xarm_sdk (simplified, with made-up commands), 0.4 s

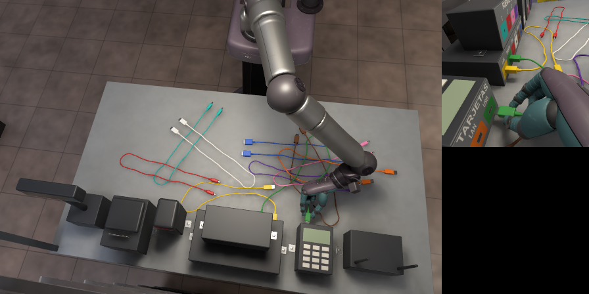R 610 234 841, 69 -8 -72, -9 -100 3, 5, tips 15 32 125, 16 58 126, 7 45 63, -10 43 56, -22 41 51. Base. Camera 884 68 1950, -38 -13 -91, -17 98 -7
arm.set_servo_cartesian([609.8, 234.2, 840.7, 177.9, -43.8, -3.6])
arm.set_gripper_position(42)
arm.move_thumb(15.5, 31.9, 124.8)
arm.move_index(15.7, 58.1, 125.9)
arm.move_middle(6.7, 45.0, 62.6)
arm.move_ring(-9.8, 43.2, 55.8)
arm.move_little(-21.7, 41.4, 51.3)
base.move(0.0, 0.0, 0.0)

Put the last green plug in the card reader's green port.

arm.set_servo_cartesian([614.4, 233.2, 840.4, 179.9, -44.2, -5.0])
arm.set_gripper_position(0)
arm.move_thumb(16.5, 50.1, 118.8)
arm.move_index(18.5, 39.9, 118.5)
arm.move_middle(6.7, 45.1, 62.5)
arm.move_ring(-9.9, 43.4, 55.6)
arm.move_little(-21.0, 40.5, 52.1)
